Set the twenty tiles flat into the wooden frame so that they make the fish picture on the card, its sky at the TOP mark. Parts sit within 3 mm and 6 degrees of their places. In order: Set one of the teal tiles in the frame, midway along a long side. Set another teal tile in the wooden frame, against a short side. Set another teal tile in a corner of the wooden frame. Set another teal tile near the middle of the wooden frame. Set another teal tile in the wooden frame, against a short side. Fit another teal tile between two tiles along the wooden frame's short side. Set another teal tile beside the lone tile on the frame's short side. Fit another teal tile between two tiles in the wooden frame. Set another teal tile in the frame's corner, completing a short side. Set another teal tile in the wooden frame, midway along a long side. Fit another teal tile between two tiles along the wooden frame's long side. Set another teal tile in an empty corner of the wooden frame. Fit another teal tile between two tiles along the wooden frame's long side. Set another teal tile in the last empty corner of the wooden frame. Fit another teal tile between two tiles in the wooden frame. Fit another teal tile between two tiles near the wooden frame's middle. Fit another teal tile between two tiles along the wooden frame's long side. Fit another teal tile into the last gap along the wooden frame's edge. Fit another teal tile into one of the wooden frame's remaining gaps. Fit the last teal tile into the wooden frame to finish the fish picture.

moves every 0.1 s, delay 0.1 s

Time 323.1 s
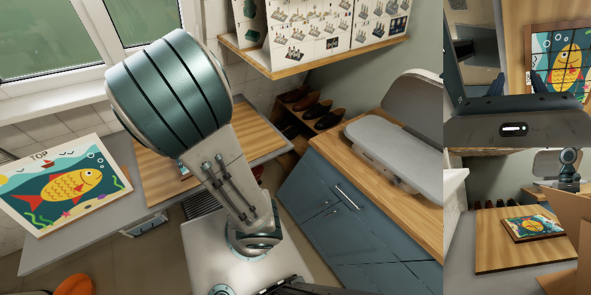C553 R478652336499600501449499586055e489525281

Re504499498
hold
hold
hold
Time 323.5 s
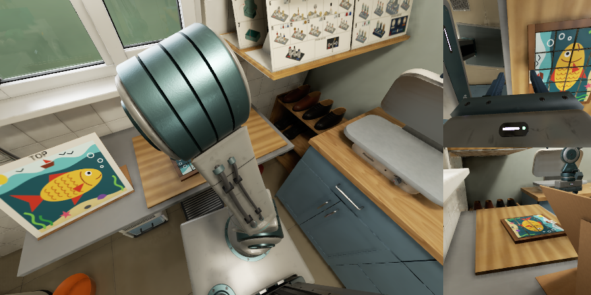C553 R478651335500600501449500586055e491524281

hold
hold
hold
hold
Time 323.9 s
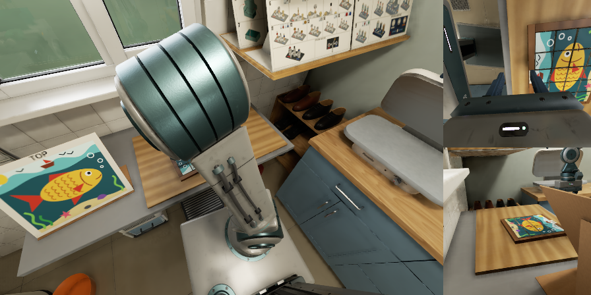C553 R478651335500600500449500586055e491524281

hold
hold
hold
hold
